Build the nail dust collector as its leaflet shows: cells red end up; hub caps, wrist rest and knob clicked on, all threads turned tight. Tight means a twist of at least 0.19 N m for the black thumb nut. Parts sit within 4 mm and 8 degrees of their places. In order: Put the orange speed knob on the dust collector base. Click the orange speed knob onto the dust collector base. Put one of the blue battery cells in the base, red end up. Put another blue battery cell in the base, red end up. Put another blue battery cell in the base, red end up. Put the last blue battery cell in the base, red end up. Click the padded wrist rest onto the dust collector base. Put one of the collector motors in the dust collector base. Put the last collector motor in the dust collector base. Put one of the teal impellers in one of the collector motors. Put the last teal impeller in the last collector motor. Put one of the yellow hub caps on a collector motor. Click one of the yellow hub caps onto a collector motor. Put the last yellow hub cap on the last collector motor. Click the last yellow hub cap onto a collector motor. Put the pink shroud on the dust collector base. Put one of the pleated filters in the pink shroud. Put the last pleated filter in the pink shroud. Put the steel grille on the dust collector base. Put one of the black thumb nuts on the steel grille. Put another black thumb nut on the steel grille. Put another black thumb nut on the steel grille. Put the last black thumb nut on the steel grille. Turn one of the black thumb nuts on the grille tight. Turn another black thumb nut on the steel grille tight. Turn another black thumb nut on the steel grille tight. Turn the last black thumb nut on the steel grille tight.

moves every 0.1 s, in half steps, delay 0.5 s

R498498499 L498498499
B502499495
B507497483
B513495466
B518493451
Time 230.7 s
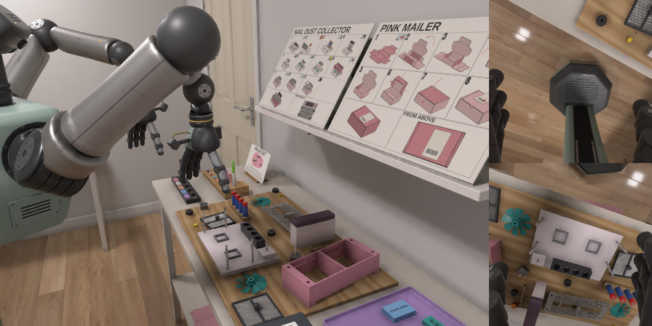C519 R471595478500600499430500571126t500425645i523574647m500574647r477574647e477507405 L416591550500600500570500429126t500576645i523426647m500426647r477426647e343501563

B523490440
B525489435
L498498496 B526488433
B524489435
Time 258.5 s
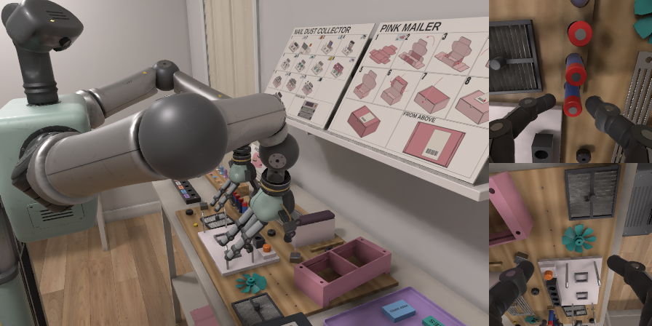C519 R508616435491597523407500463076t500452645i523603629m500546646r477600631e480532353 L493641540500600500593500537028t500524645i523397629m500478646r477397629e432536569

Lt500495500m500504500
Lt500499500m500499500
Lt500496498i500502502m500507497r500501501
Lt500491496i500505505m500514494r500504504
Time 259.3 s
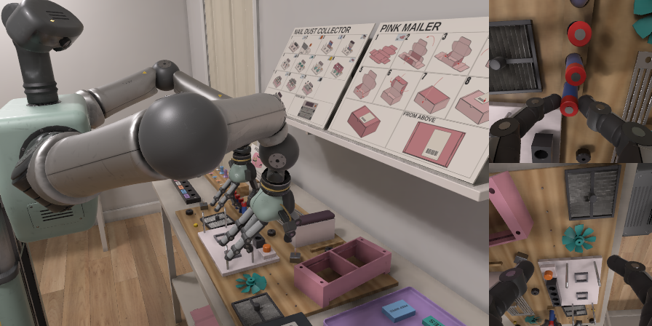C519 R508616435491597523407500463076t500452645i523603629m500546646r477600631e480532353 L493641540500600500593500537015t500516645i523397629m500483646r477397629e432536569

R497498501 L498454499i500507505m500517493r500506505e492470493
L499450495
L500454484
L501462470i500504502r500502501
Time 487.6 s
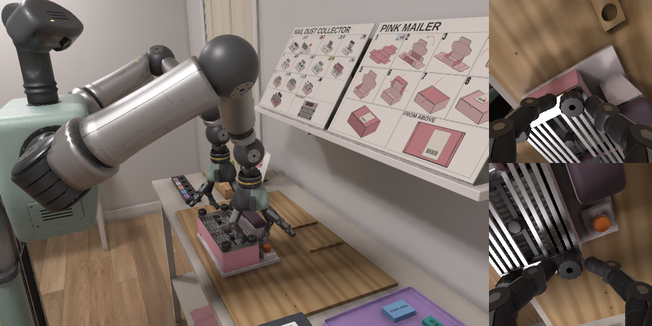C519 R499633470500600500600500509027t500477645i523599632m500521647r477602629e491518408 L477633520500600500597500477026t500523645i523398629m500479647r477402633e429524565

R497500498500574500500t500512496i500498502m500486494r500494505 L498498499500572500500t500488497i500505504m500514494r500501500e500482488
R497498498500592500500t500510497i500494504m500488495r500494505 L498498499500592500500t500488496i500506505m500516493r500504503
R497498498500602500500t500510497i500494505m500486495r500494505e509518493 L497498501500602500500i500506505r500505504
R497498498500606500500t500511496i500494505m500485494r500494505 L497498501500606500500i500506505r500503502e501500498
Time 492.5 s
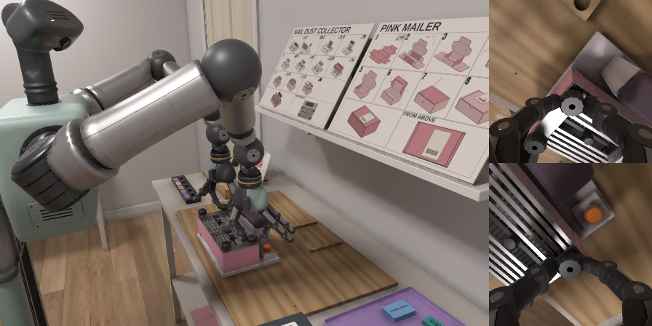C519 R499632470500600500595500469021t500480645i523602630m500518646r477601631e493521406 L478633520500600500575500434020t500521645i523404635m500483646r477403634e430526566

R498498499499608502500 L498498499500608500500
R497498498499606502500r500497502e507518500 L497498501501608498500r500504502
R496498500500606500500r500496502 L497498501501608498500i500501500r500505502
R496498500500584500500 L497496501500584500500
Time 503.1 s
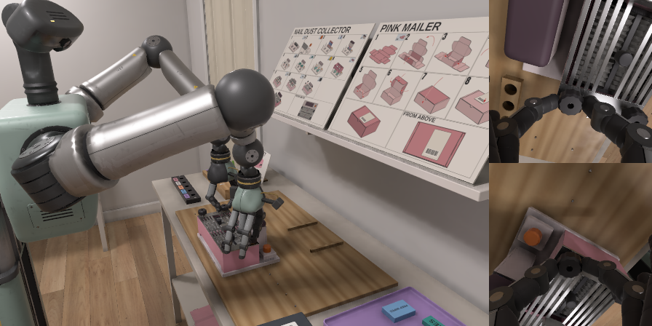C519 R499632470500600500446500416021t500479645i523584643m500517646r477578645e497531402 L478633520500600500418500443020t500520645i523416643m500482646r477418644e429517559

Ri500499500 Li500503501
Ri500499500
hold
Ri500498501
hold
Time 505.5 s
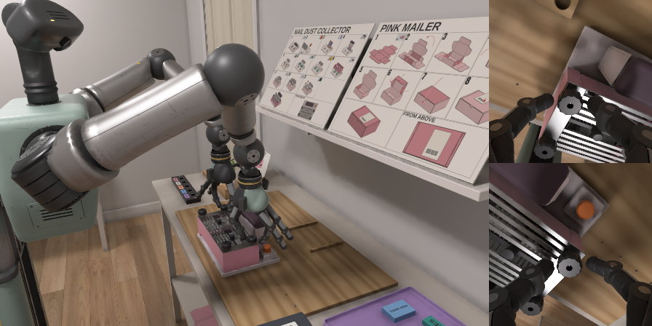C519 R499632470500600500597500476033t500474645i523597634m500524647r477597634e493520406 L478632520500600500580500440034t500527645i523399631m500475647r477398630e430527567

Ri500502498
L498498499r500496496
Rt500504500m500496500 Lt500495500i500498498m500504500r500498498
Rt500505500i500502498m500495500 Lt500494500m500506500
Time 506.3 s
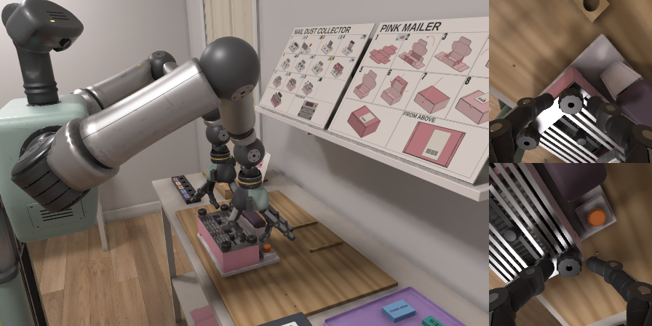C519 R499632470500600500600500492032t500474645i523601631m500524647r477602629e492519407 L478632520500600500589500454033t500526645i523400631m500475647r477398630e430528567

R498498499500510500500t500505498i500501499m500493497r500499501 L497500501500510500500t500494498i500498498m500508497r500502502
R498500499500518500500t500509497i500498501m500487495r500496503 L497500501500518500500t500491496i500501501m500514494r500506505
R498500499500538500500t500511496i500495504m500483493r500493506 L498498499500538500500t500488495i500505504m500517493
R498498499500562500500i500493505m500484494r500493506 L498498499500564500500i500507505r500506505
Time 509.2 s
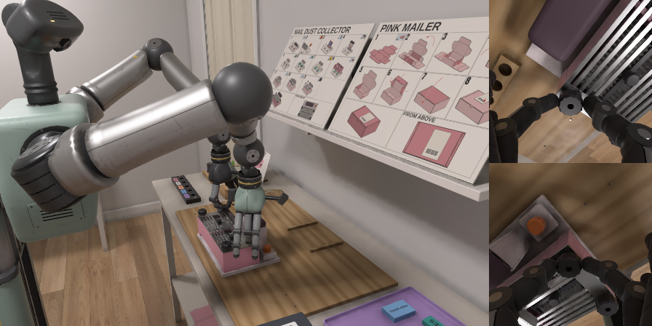C519 R499632470500600500496500400025t500477645i523580645m500519647r477582643e496527403 L478632520500600500458500409025t500522646i523420644m500480647r477415642e429520562

R497498501500406500500r500506495 L497498501500404500500t500499500i500492493r500496496
R498498499501404498500i500504497 L498498499500404500500e502516508
R498500499501424498500r500504496 L497500498500424500500i500496496r500497498
R498498499500464500500r500504496 L497500498500464500500
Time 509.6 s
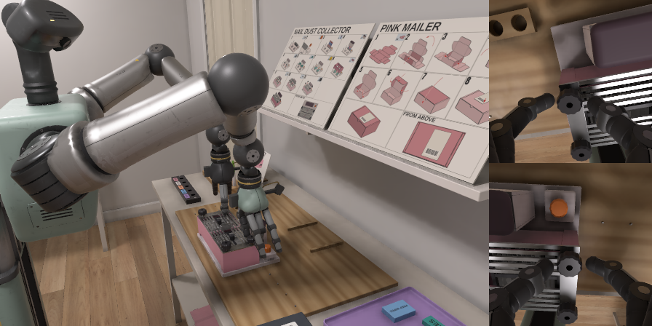C519 R499632470500600500564500423033t500473645i523596635m500524647r477594636e494523405 L478632520500600500529500404033t500527645i523406636m500476647r477403634e430525565

L498498499i500496496r500496496
Li500496496
Li500496496
Rt500504500m500496500r500503497 Lt500497500i500495496m500505499
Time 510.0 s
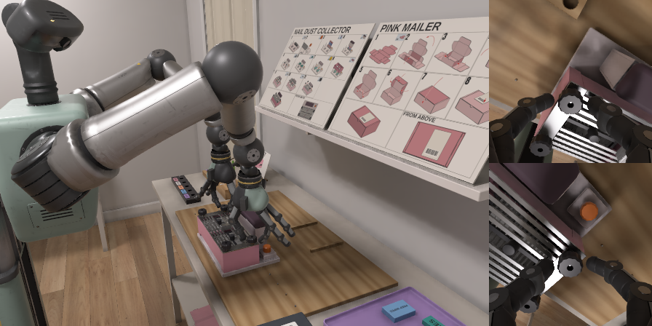C519 R499632470500600500599499483033t500474645i523602629m500524647r477599632e492519407 L478632520500600500584500446033t500526645i523402633m500475647r477402633e430528567

Rt500506500m500495500 Lt500496500m500506499
Rm500495500 Lt500496500
Rt500506500m500495500 Lt500496500m500505500
R498500499500502500500t500506500m500495500r500504496 L497498501501502498500t500496500m500504500
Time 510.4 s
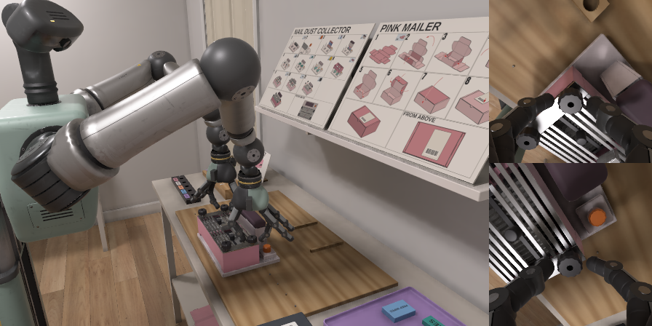C519 R499632470500600500600500492033t500474645i523603629m500524647r477599632e492519407 L478632520500600500589500453033t500526645i523402633m500475647r477398630e430528567

R498500499500504500500t500502499m500499499 L498498499501504498500t500498500m500499500
R498498499500510500500t500505498i500499501m500493497r500503497 L500498500500510500500t500497499m500505498r500501501
R500498500500520500500t500509496i500496503m500486494r500501500 L500500500500520500500t500493498i500503502m500512496r500504503
R500498500500538500500t500511496i500493506m500483494r500497502 L497498501500538500500t500490496i500506505m500517493r500506505
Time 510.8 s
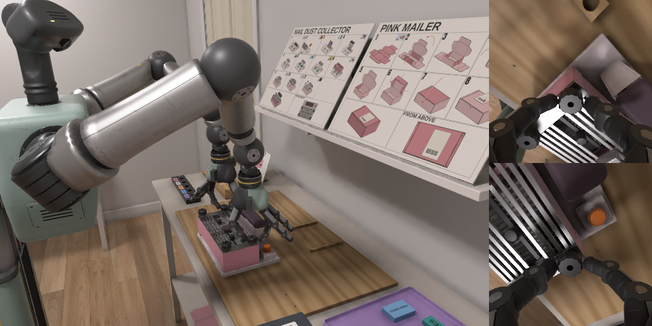C519 R499632470500600500600500491024t500478645i523603629m500520647r477598633e492519407 L478632520500600500588500453025t500523645i523399631m500480646r477398629e430528567

R498498499500562500500r500495504 L498498499500562500500i500508507m500516494r500506505
R498498499500584500500t500511496i500494505r500494505 L498498499500584500500t500493498i500506505m500511497r500506505e500482488
R498498499500598500500i500494505r500493505 L500498500500598500500t500494498i500505503m500509497r500506505
R498498499500604500500i500493505e509516493 L500498500500604500500m500511496r500507505
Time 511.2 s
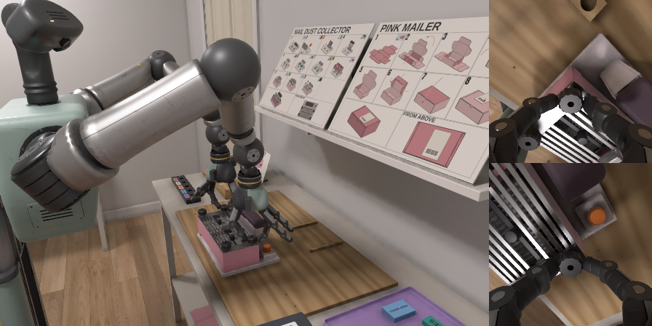C519 R499632470500600500599500486022t500480645i523602630m500519646r477598633e492520407 L478632520500600500586500448023t500521645i523398630m500481646r477398629e430528567

R498498499500606500500 L500498500500606500500t500492498i500502502m500513496r500507504
R498498499500608500500r500496502 L500498500500608500500t500491497m500515495r500507504
R498498499500608500500r500496502 L498498499500606500500t500490497m500516494r500507504
R498498499500606500500r500495503e508518495 L499498497500606500500i500499499r500507504e502476478
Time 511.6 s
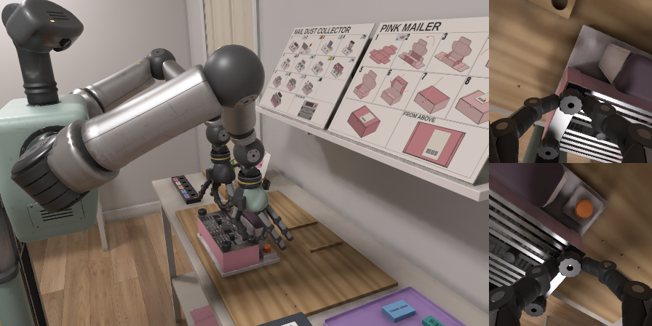C519 R499632470500600500579500439020t500480645i523595636m500518646r477593637e494524405 L478632520500600500549500413021t500520644i523407637m500482646r477405635e430524565

R498498499500606500500r500495503 L499498497500608500500i500502501r500507504
R497498498500584500500 L499496497501584498500i500503502r500507503
R498498499500540500500 L499498497500540500500i500504502
R499498497500510500500 L498498499500510500500
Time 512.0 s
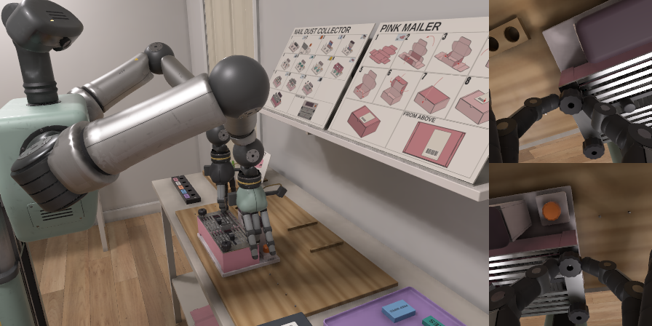C519 R499632470500600500512500401020t500480645i523587641m500518646r477587641e496528403 L478632520500600500472500404020t500521645i523412641m500482646r477413640e429520562

hold
Li500503501
R498498499500498500500t500506498i500501499m500492497 L499498497500498500500t500495498i500501501m500508497
R499498497500494500500t500501500i500501500m500499500 L499498497500494500500t500500499i500499500m500501500
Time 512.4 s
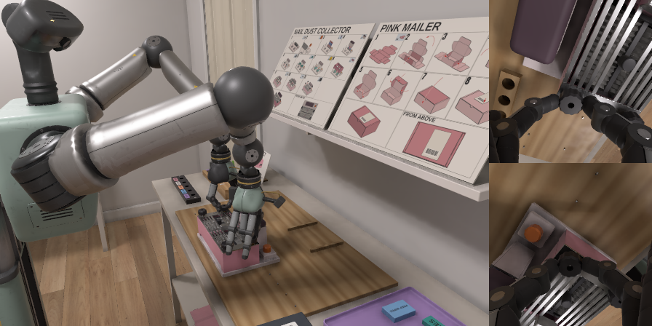C519 R499632470500600500448500415020t500480645i523586642m500518646r477582644e497531402 L478632520500600500419500442020t500520645i523413641m500482646r477421644e429516559

R499498497500482500500t500499500m500501500 L498498499500482500500t500501500m500499500
R499498497500462500500t500499500 L498498499500462500500
R498498499500440500500t500499500m500501500e496488507 L498498499500440500500t500501500m500499500
R497498498501420498500m500501500r500501499 L498498499500420500500t500501500i500499499m500499500r500498499
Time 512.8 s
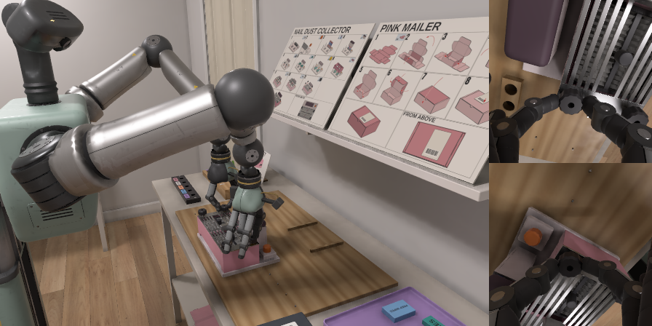C519 R499632470500600500446500416020t500480645i523586642m500518646r477582644e497531402 L478632520500600500418500443020t500520645i523417643m500482646r477423645e429516559

R496498500501408498500t500496500m500505500r500503498 L497498501500408500500t500504500m500496500
R497498498500402500500t500495499i500509494r500512493e492480509 L496498500500402500500
R498498499500404500500i500511492r500513491 L497500498500404500500i500497498r500496498
R500498500501402498500t500498499i500512491r500515489 L498500499501404498500i500490494r500487493e504518509
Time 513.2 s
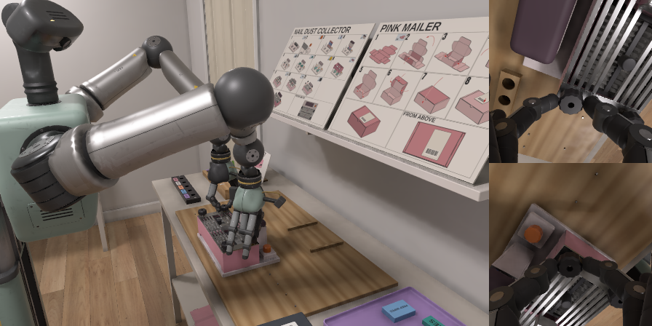C519 R499632470500600500465500406024t500478645i523586642m500519647r477582644e497529403 L478632520500600500431500427024t500522645i523415643m500480647r477423645e429518560

R500500500501402498500i500508493r500510492 L498500499501402498500i500488492m500499500r500485492
R499498502500404500500t500501500i500507494r500510492 L498498499498404499500i500489492r500483489
R497498501498404499500i500504497r500508494 L498498499498404499500i500492493r500487491
R499498502501404498500i500504496e489480514 L497498501500402500500i500493494r500491493e503516507
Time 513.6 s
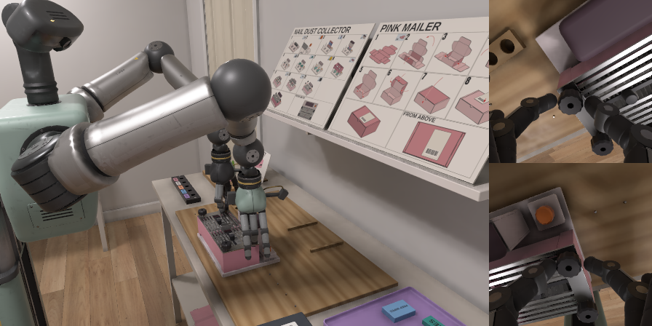C519 R499632469500600500532500405031t500474645i523591639m500523647r477588640e495525404 L478632520500600500493500400030t500525645i523415642m500477647r477421644e430523564

R498498499501426498500i500503497 L497498498500426500500i500493494
R499498497500462500500 L497498498500464500500i500496496
L498498499500490500500i500498498r500499499
Li500499499
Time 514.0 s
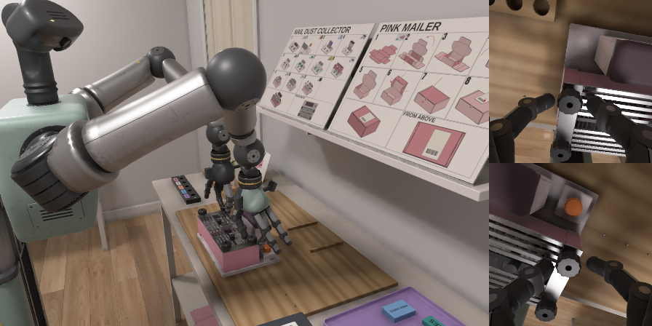C519 R499632470500600500587500451033t500473645i523599633m500524647r477600632e493522406 L478632520500600500561500421032t500526645i523404635m500476647r477405635e430527567

L498500499
Rt500503500m500496500 Lt500497500m500504500
R496498500t500504500m500495500 Lt500495500m500505500
R496498500500502500500t500504500m500495500 L498498499500502500500m500505500
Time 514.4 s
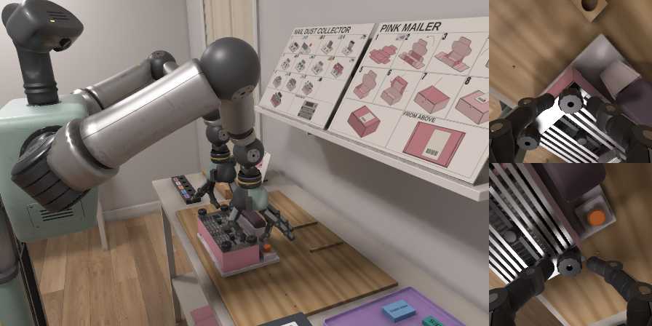C519 R499632470500600500600500492033t500474645i523602630m500524647r477602629e492519407 L478632520500600500589500454032t500526645i523399630m500476647r477398630e430528567

Rt500504500m500495500 Lt500495500m500505500
R498498499500502500500t500504500m500495500 L498498499500502500500t500495500m500505500
R498498499500504500500t500504500m500499500 L498498499500504500500m500501500
R498498499500510500500t500502499m500496498 L497498501500510500500t500497499i500501501m500506498r500501501
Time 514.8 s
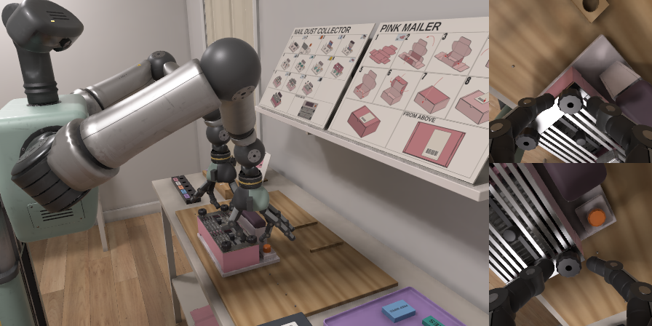C519 R500632470500600500600500492030t500475645i523602629m500523647r477602629e492519407 L478632520500600500589500454030t500525645i523397629m500477647r477398629e430528567

R498498499500520500500t500505498i500496503m500490496r500496503 L497498501501520498500t500494497i500505504m500513495r500505504
R498498499500538500500t500509496i500494505m500483493r500494505 L497498501501538498500t500490496i500506505m500518493r500506505
R498498499500562500500t500510497i500494505r500494505 L498498499500562500500i500506505r500506505
R498498499500582500500t500510497i500494505r500494505 L498498499500582500500t500489497i500506505r500506505
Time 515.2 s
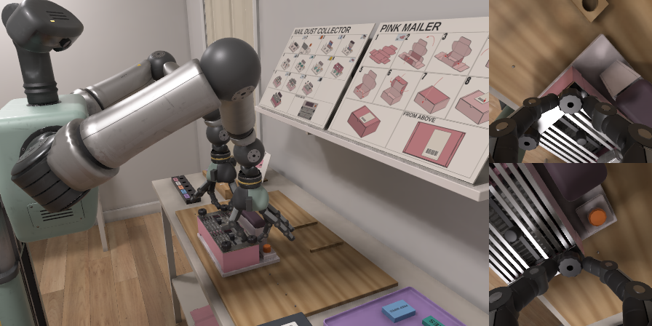C519 R499632470500600500600500490023t500478645i523602629m500519647r477602629e492519407 L478632520500600500588500452022t500521645i523397629m500481647r477398629e430528567

R498498499500598500500i500494505r500494505 L500498500500598500500i500506505r500506505e502478485
R498498499500604500500i500493505r500493505 L500498500500604500500i500507505r500507505
R498498499500606500500i500493504r500493504e508518495 L500498500500606500500t500490496i500507505r500507504
R498498499500608500500i500493504m500485495r500493504 L500498500500608500500
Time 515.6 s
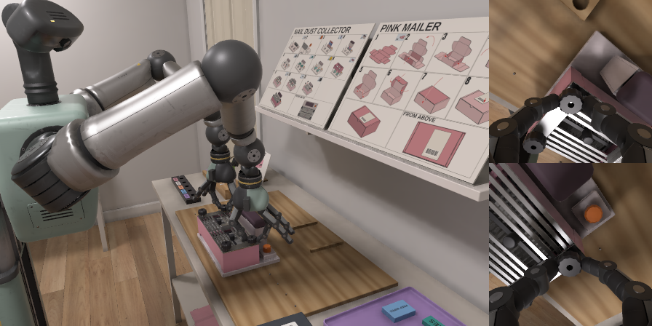C519 R499632470500600500595500469021t500479644i523598632m500518646r477598632e493521406 L478632520500600500575500434020t500520645i523402633m500482646r477402633e430527567

R498498499500608500500i500493504r500493504 L500498500501608498500i500504502r500505503
R498498499500608500500i500493504r500493504 L501498498501608498500i500502501r500507504
R498498499500606500500i500493504r500493504e505516499 L501498498502606501500e503476476
R498498499499582502500i500494503r500494503 L499496497502582501500i500503502
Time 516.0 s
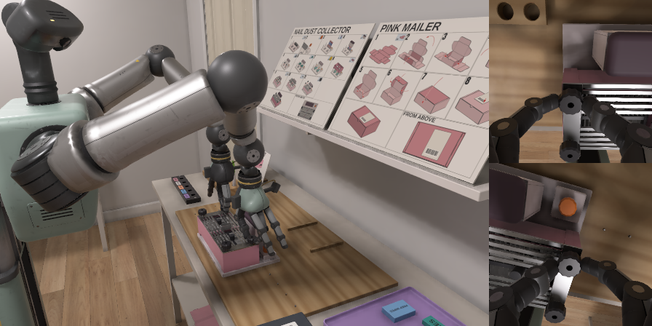C519 R499632470500600500550500413020t500479645i523591638m500517646r477591638e495526404 L478632520500600500512500401020t500520645i523409638m500482647r477409639e429522564

R498498499500540500500 L499496497500540500500
R498498499500510500500
hold
Lt500489496i500500499r500502500
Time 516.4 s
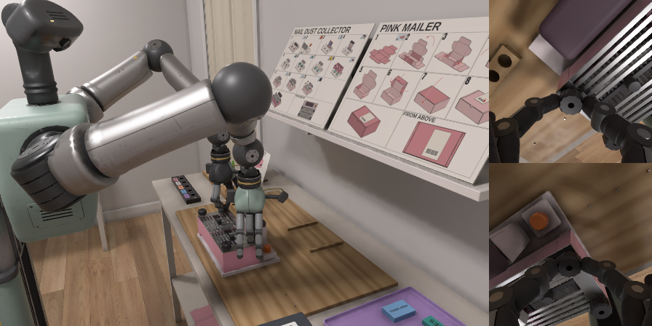C519 R499632470500600500472500404020t500479645i523583643m500517646r477583642e497530402 L478633520500600500437500423020t500520645i523413641m500483646r477416643e429518560

R498498499500498500500t500505498m500492497 Lt500494498i500499500m500508497r500501500
R498498499500496500500t500499500m500499500 L498498499500496500500t500501500i500499500m500501500r500499500
R499498497500482500500m500501500 L498498499500482500500m500499500
R499498497501462498500t500499500 L498498499500460500500t500501500r500499500
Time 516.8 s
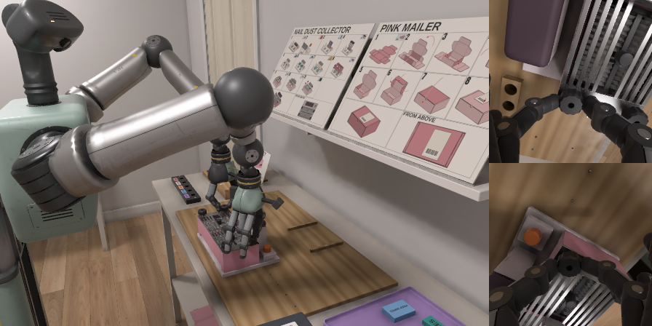C519 R499632470500600500446500416020t500479645i523579645m500517646r477579645e497530402 L478633520500600500418500443020t500520645i523416643m500483646r477419644e429516559

R498498499501440498500t500499500m500501500 L498498499500438500500t500501500m500499500
R497498501500420500500t500499500m500501500 L498498499501420498500i500499499
R497498501500408500500t500496500m500504500e494482510 L496500500499408497500t500505500i500497498m500495500r500499499
R498498499500404500500t500496500 L496500500498404499500i500495497m500494499r500489493
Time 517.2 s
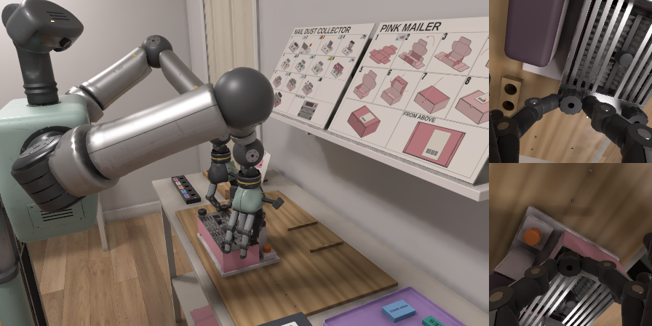C519 R499632470500600500449500414022t500478645i523579645m500518647r477579645e497530402 L478632520500600500419500441022t500521645i523415642m500482647r477419644e429517559

R498498499501404498500t500497500i500503499m500504500r500503499 L496498500500404500500t500503500i500488492m500496500r500487492e504518509
R500500500501404498500t500499500i500513493m500503500r500513493 L498498499500404500500i500488492m500498500r500487491
R498498499501402498500i500518489r500514492 L498498499500402500500i500486490r500488491
R497498501500404500500i500517489r500517489e492480514 L498500499500404500500r500490492
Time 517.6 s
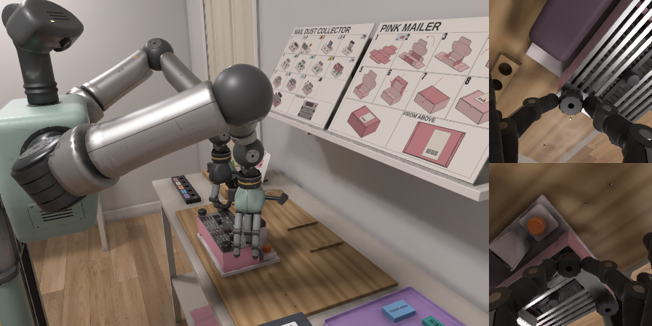C519 R499632470500600500497500400025t500477645i523579645m500519647r477579645e496527403 L478632520500600501458501409025t500523645i523417644m500480647r477419644e429520562

R498498499498402499500i500511492r500512491 L498500499498402499500i500493494r500493495
R500498500501404498500i500508494r500509492 L497498498498404499500r500496497e502518508
R497498501500426500500r500505496 L497498498500426500500i500496496
R498498499500464500500i500503497 L498498499500466500500
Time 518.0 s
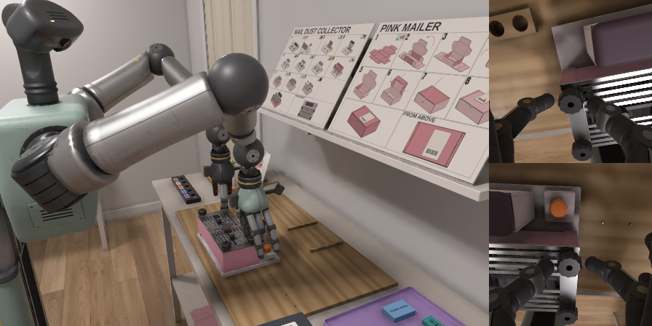C519 R499632470500600500564500423032t500474645i523585642m500524647r477585642e494524404 L478632520500600500528500404033t500526645i523407637m500475647r477407636e430525565

Ri500502498 L498498499500492500500r500499499
Rr500504496 Li500498498
hold
Rt500504500m500496500r500502498 Lt500496500i500495496m500504500
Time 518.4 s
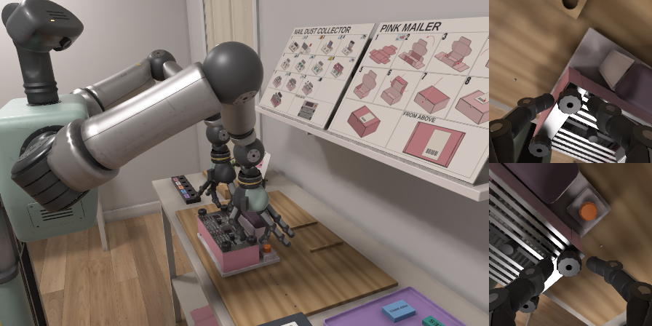C519 R499632470500600500599500483033t500474645i523600632m500524647r477598633e492520407 L478632520500600500584500446033t500526645i523401633m500475647r477397629e430528567

Rt500505500m500495500 Lt500495500m500505500
R498498499500502500500t500505500m500495500 Lt500495500m500505500
Rt500505500m500494500 Lt500495500m500505500
R498498499500502500500t500505500m500495500 L498500499500502500500t500495500m500505500
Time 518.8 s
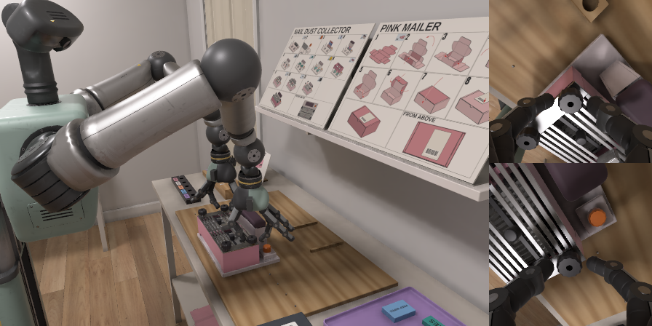C519 R499632470500600500600500492033t500474645i523602630m500524647r477600632e492520407 L478632520500600500588500453033t500526645i523403634m500475647r477399631e430528567

R498498499500504500500t500500499m500498500 L498500499500504500500t500499500m500506500
R498498499500510500500t500504498i500499501m500494497r500502498 L498498499500510500500t500497499i500499499m500506498r500499499
R498500499500520500500t500508497i500494505m500487495r500499500 L497498501500520500500t500493497i500502502m500512495r500502501
R497500501500538500500t500512496m500483493r500496503 L500500500500538500500t500489496i500506505m500517493r500505504
R497498501500562500500i500494505r500494505 L500498500501562498500i500508506m500516493r500507506
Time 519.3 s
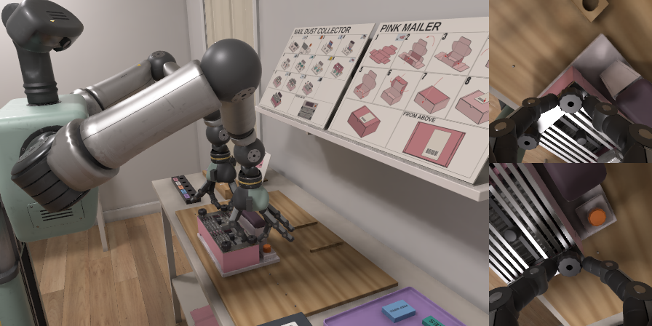C519 R499632470500600500600500491023t500478645i523602629m500519647r477600632e492520406 L478632520500600500588500453023t500521645i523399630m500480647r477399631e430528567

R498498499500582500500i500494505r500495504e507514497 L500498500501582498500t500489496i500508506m500517493r500506504
R498498499500598500500i500493505r500497502 L500498500500598500500i500506505r500504503e502478485
R498498499500606500500r500497502 L500498500500606500500i500507504r500503502
R498498499500608500500i500494504 L500498500500608500500i500507504r500505503
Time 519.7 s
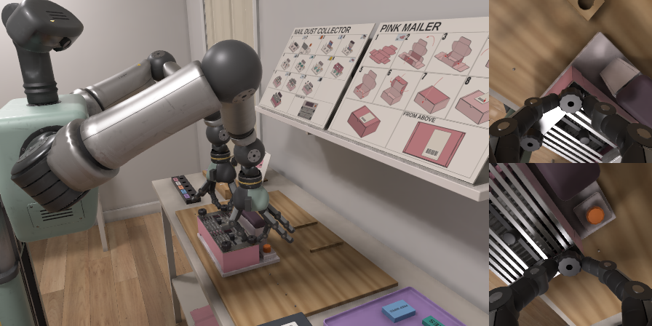C519 R499632470500600500598500479021t500479645i523600632m500518646r477597634e493521406 L478632520500600500582500443021t500521645i523400631m500482647r477401633e430528567

R498498499500608500500i500494504r500498501 L501496498500608500500r500503502
R498498499500608500500i500493504r500498501e507518497 L501498498500608500500i500507504r500503502e501476479
R498498499500606500500 L501498498501606498500i500507504r500503502
R498498499500608500500i500498501r500496502 L501496498501608498500m500516494r500502501
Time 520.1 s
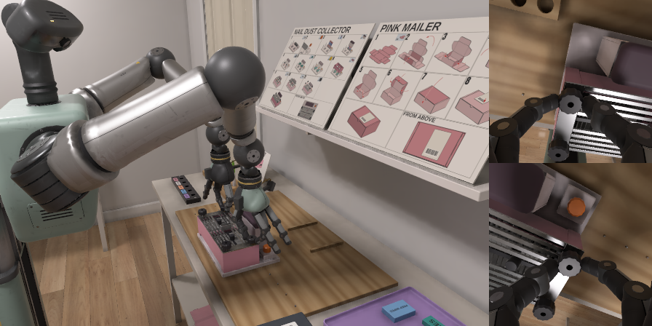C519 R499632470500600500566500425021t500479645i523592638m500518646r477591639e495524404 L478632520500600500531500405020t500520645i523408638m500482647r477409638e430523565

R498498499502584501500i500497501r500496502 L501496498500584500500
R498498499502540501500 L499498497500540500500
R499498497500510500500i500497501r500496502 Li500501500r500501501
Ri500496501r500496502
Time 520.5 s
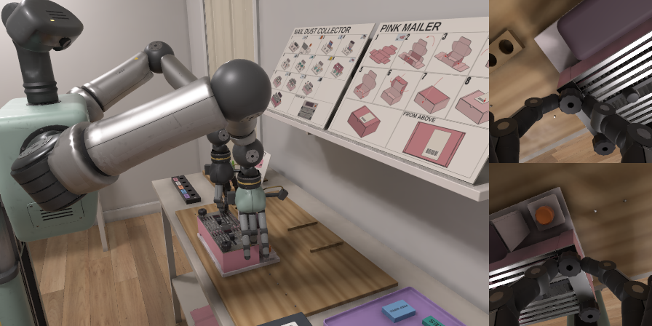C519 R499632470500600500492500400021t500479645i523585642m500517646r477588641e496528403 L478633520500600500454500411020t500520645i523416642m500482646r477412641e429519561

L499496497500500500500
Ri500498501r500497501 Li500501500r500497498
R498498499500500500500
R498498499500498500500t500505498m500492497r500499500 L499498497500498500500t500494498m500508497r500498499
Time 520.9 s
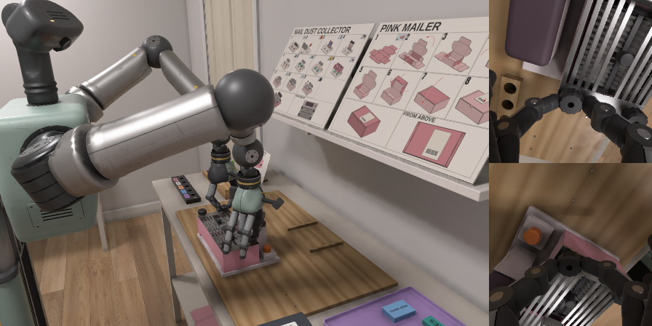C519 R499632470500600501447501415021t500479645i523581644m500517646r477584642e497531402 L478633520500600500418500443020t500520645i523420645m500482646r477414642e429516559

R499498497500496500500t500499500m500499500r500502499 L499498497500494500500t500501500i500499500m500501500r500501501
R499498497500484500500m500501500 L499496497500480500500m500499500
R498498499500462500500 L499498497500462500500t500501500
R498498499500438500500t500499500m500501500e495484509 L499498497498440499500t500501500m500499500
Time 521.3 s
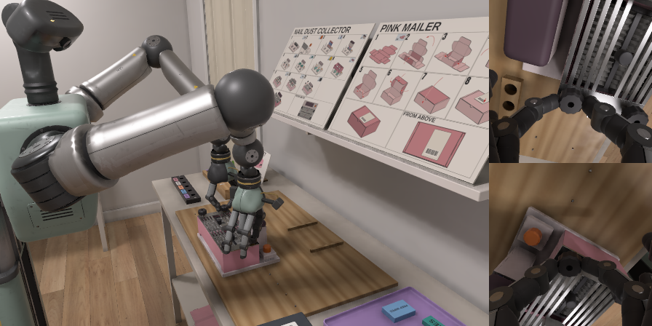C519 R499632470500600500447500415021t500479645i523578645m500517646r477580644e497531402 L478633520500600500417500443020t500520645i523422645m500482646r477414642e429516559

R498498499500420500500i500502499m500502500r500502499 L498498499498418499500t500501500i500499499m500499500r500498499
R497498501501408498500t500496500m500505500 L497500501500406500500t500505500i500497499m500495500r500496498
R497498501501402498500t500496500m500504500 L495500501500402500500i500487493m500494499r500491494e504520509
R498498499501404498500i500504498m500504500r500503499 L496498500500404500500t500503500i500484491m500496499r500486490
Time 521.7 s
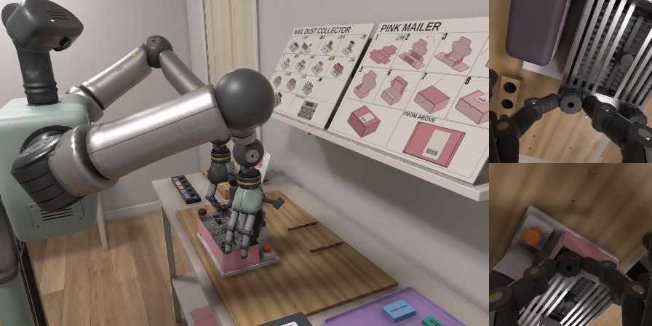C519 R499632470500600500455500411024t500477645i523578645m500519647r477581644e497530402 L478632520500600500424500436023t500522645i523421645m500481647r477416643e430517560

R498498499500404500500t500499500i500513493r500510494 L497498498500404500500i500487492m500498500
R498498499500402500500i500514492r500513491e492480514 L498500499500402500500i500491493r500492494
R500498500501402498500i500513491r500513491 L498500499500402500500i500494495r500496496
R500498500501402498500i500512491r500511492 L498498499500402500500r500496497
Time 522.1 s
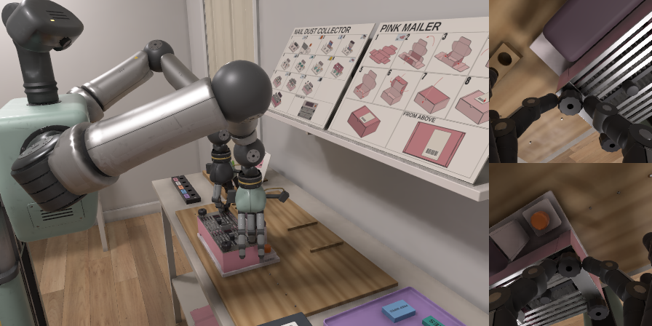C519 R499632470500600500515500401028t500476645i523579644m500521647r477582643e496527403 L478632520500600500475500403028t500524645i523419644m500478647r477415643e430521563

R498498499499404497500i500510493 L497498498501404498500i500497497m500501500r500493494
R497498501498426499500i500506495r500505496 L497498498501426498500i500496497r500492493e502512504
R497498501500464500500i500503497 L498498499500464500500r500496497
L498498499500490500500i500497497r500498498
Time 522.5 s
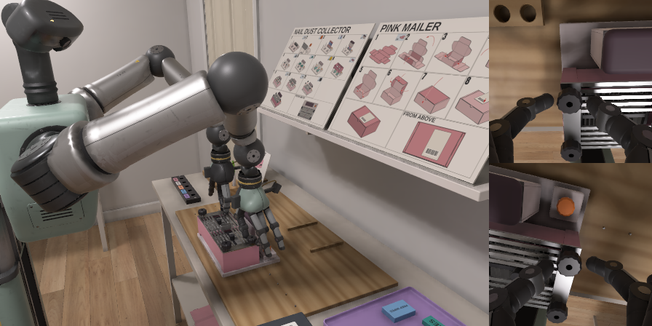C519 R499632470500600500576500435033t500473645i523591638m500524647r477592637e494522405 L478632520500600500545500411033t500526645i523404635m500475647r477404635e430526566

Ri500502498 L498500499i500496497r500498498
R498500499500500500500i500502498 Li500496496
Li500493494
Li500496496
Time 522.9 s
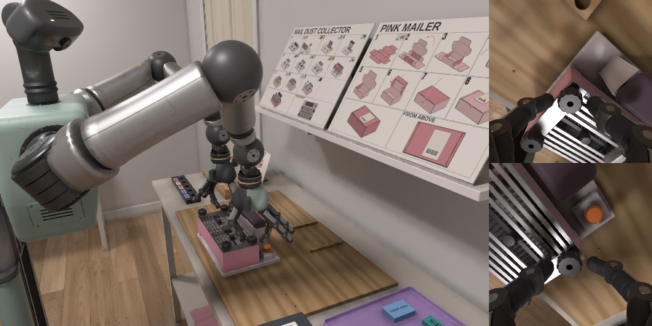C519 R499632470500600500600500490033t500474645i523601631m500524647r477601631e492520407 L478632520500600500588500452033t500526645i523404635m500475647r477399631e430528567

Rt500504500i500505495m500496500 Lt500496500i500496496m500504500
Rt500505500m500495500 Lt500495500m500505500
Rt500505500m500495500 L497498501t500495500m500505500
R498498499500502500500t500505500m500495500 L497498501500502500500t500495500m500505500
